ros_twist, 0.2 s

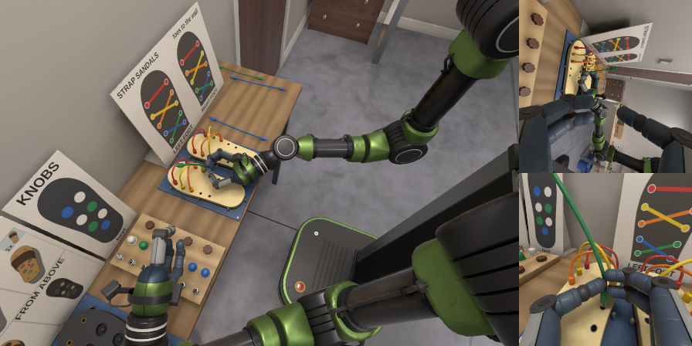R 581 37 891, 96 24 -17, 27 -95 17, 0, tips 0 -8 131, 12 7 132, -12 8 131. L 501 274 1063, 30 -89 -34, 10 -33 94, 27, tips 0 23 129, 12 -22 131, -12 -21 131. Base. Camera 303 363 1586, 16 -46 -87, -93 -37 3

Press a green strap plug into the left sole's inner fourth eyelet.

right_twist: {linear: {x: -0.003, y: -0.001, z: -0.015}, angular: {x: 0.00, y: 0.00, z: 0.00}}
right_gripper: {position: 0.000}
right_thumb: {thumb_x: 0.000, thumb_y: 0.000, thumb_z: 0.000}
right_index: {index_x: 0.000, index_y: 0.000, index_z: 0.000}
right_middle: {middle_x: 0.000, middle_y: 0.000, middle_z: 0.000}
left_twist: {linear: {x: 0.000, y: 0.000, z: 0.000}, angular: {x: 0.00, y: 0.00, z: 0.00}}
left_gripper: {position: 0.027}
left_thumb: {thumb_x: 0.000, thumb_y: 0.000, thumb_z: 0.000}
left_index: {index_x: 0.000, index_y: 0.000, index_z: 0.000}
left_middle: {middle_x: 0.000, middle_y: 0.000, middle_z: 0.000}
cmd_vel: {linear: {x: 0.000, y: 0.000}, angular: {z: 0.00}}
